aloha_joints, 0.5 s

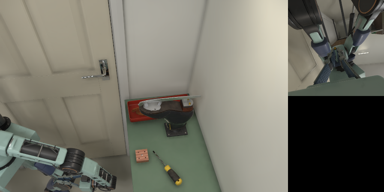R joints -15 107 8 58 -4 102 6, 193 82 571, -96 -27 -5, 27 -96 0, 8. Torso joints 278. Base. Camera 804 -234 1891, -22 61 -76, 94 35 0
[-0.262, 1.874, 0.134, 1.004, -0.065, 1.784, 0.112, 0.06, 0.278, 0.000, 0.000, 0.000]

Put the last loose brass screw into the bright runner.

[-0.260, 1.862, 0.135, 1.021, -0.064, 1.780, 0.113, 0.04, 0.278, 0.000, 0.000, 0.000]
